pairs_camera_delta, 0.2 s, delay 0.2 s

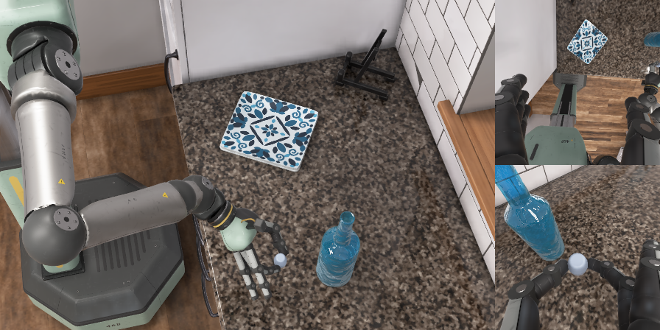R 64 197 1575, 72 59 36, -41 78 -47, 22, tips 0 -20 145, 23 89 140, 0 19 146, -23 89 140. L -16 -420 1435, 0 51 86, 22 84 -50, 126, tips 0 76 145, 23 -74 147, 0 -74 147, -23 -74 147. Camera 1598, 0 -51 -86

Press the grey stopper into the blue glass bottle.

R: position x=+30 y=-53 z=-70 rotation rx=+0.0 ry=-3.6 rz=-5.6 grip=-15 thumb thumb_x=+0 thumb_y=+9 thumb_z=-3 index index_x=+0 index_y=+1 index_z=+0 middle middle_x=+0 middle_y=-15 middle_z=-5 ring ring_x=+0 ring_y=+1 ring_z=+0 | L: position x=+0 y=+0 z=+0 rotation rx=+0.0 ry=+0.1 rz=+0.0
